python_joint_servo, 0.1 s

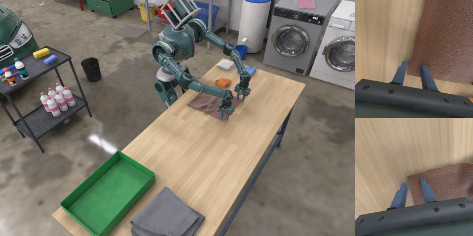R joints 81 25 -107 60 -84 70 -55, 565 -198 18, -4 0 -100, -100 0 4, 34. L joints 75 3 -94 43 86 -77 -49, 568 47 18, -6 -1 -100, -100 -1 6, 33. Torso joints 412. Base. Camera 1149 -1467 1350, -45 56 -69, 80 59 -4
right.servo_j([1.418, 0.436, -1.874, 1.041, -1.475, 1.219, -0.968])
right.gripper.move(0.034)
left.servo_j([1.304, 0.052, -1.649, 0.746, 1.498, -1.352, -0.856])
left.gripper.move(0.033)
torso.move(0.412)
base.move(0.000, 0.000, 0.000)

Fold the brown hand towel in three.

right.servo_j([1.416, 0.435, -1.874, 1.039, -1.475, 1.218, -0.969])
left.servo_j([1.302, 0.051, -1.649, 0.744, 1.497, -1.350, -0.855])
